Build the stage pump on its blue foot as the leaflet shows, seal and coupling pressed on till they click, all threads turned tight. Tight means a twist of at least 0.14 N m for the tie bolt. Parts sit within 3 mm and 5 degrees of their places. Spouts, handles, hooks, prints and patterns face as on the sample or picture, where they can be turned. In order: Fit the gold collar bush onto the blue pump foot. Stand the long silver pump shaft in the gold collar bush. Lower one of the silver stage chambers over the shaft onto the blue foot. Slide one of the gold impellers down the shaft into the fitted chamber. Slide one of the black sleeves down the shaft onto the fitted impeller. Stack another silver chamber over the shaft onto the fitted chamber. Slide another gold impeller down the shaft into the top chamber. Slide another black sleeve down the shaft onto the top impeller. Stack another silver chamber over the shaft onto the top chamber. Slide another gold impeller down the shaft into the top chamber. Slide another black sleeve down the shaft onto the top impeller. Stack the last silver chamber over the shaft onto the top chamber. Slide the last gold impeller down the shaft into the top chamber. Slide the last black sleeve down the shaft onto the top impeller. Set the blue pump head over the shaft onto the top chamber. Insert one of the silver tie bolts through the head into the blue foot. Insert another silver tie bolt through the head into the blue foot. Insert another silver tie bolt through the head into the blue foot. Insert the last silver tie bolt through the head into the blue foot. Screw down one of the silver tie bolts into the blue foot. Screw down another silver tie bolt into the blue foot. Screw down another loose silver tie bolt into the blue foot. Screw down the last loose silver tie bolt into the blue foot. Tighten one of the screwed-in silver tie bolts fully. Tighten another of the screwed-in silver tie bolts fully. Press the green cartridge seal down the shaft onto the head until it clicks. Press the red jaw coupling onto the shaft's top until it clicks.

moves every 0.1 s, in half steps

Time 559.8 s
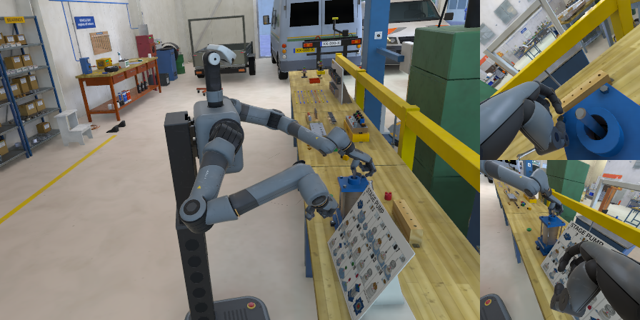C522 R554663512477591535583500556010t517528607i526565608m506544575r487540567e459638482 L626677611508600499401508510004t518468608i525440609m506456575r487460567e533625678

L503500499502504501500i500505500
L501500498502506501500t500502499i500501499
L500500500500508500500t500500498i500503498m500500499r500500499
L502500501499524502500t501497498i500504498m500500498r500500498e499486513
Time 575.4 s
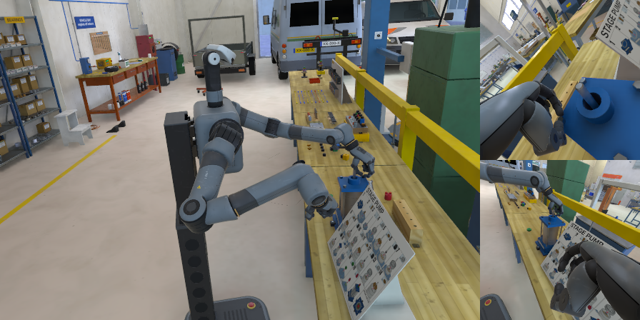C522 R553663512477591535583500556010t517528607i526565608m506544575r487540567e459638482 L626677610505600496426506568000t515466607i525444609m506456572r487460563e530635675

L503500499500590500500t502496498i500505497m500500501r500500501
L503500499500586500500t501502500i500499500
L500500500498560499500i500498499
L499498502497526501500t500503500i500497500
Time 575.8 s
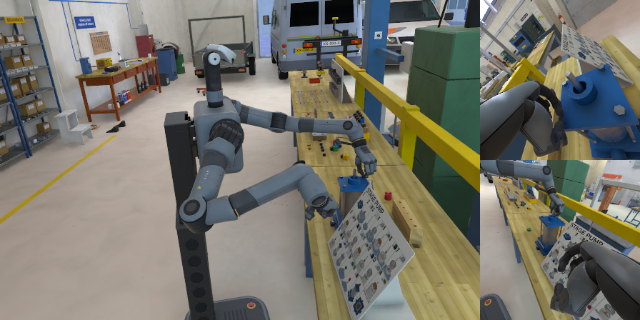C522 R554663511477591535583500556010t517528607i526565608m506544575r487540567e459638482 L627677610503600494469507595002t516468607i525443608m506456573r487460565e537625667

L496498502499508502500t500504500i500496500
Lt500505500i500494500m500500501r500500501
Lt501502500
Lt501501500i500496500m500500502r500500502
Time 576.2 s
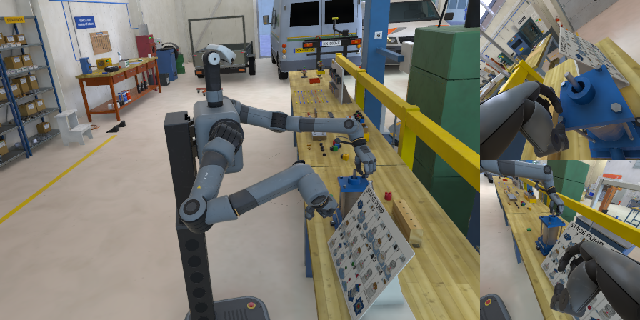C522 R553663512477591535583500556010t517528607i526565608m506544575r487540567e459638482 L626677610502600493470507595009t516472607i525437608m506456574r487460565e538625666

hold
hold
L502502501502460501500e478532534
L501502503502420501500e457562554
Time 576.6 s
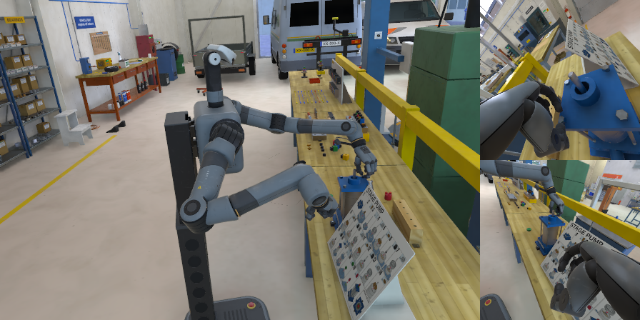C522 R554664511476591535583500556010t517528607i526565608m506544575r487540567e459638482 L627678610502600495453505588010t517472607i526436609m506456575r487460567e536627668

L496500502501406498500
L497496501499404497500
L498500499499402497500t500495500i499504500
L500504496499400497500
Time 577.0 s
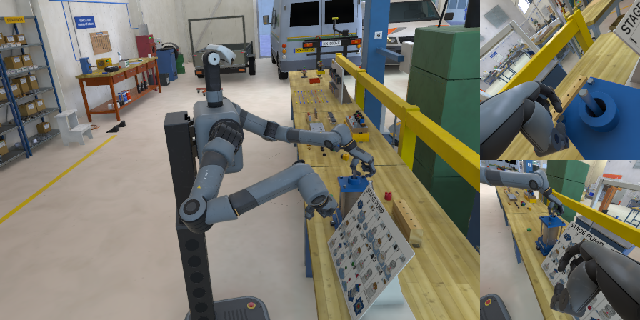C522 R553663512477591535583500556010t517528607i526565608m506544575r487540567e459638482 L626677611505600498407506536007t517470607i525437609m506456575r487460567e528638673

L502502497499422497500i499505500
Li499505500
L500500500501494498500t501503500i500505500
L501502503500504500500t501501499i500501499
